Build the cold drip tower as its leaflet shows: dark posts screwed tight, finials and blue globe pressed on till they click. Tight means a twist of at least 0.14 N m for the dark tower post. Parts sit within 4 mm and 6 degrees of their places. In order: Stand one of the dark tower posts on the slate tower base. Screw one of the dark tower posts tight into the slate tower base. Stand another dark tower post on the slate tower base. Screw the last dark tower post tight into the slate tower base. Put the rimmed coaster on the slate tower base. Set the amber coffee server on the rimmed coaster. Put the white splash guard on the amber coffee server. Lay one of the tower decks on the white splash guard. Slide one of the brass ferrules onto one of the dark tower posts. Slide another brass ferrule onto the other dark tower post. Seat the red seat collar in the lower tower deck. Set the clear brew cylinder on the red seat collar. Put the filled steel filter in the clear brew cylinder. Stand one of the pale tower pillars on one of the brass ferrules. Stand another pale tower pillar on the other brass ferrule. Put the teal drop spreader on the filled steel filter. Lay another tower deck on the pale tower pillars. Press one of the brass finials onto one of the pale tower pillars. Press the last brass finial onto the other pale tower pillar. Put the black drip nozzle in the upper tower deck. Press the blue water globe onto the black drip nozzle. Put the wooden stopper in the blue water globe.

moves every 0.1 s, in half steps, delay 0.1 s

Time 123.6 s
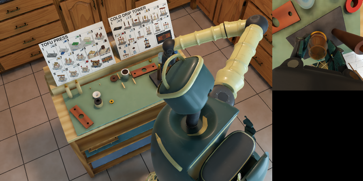C557 R535884541500600501596501473056e645780528

hold
R499502498500500500511
hold
hold
hold
R500490500
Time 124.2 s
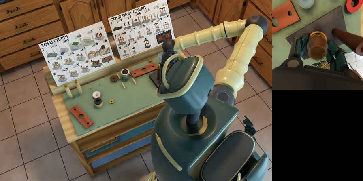C557 R535885541500600501596500473067e645780528

R500474500
R499448498
R497418497
R492400496
R486394497
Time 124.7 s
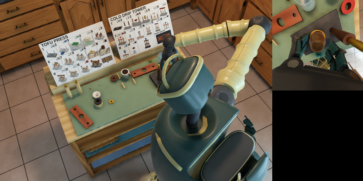C557 R535870541499600501596501473067e650779525

R479402495
R470418494
R462442490
R457468488499498498500
R443484484
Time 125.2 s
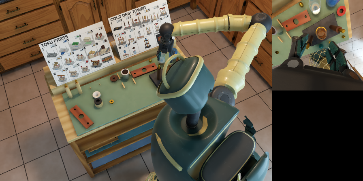C557 R527849539499600501596501473067e644773528

R420494480e419462542
R404500475500498500500e402462546
R403502473
R410508473500498500500
R413518476
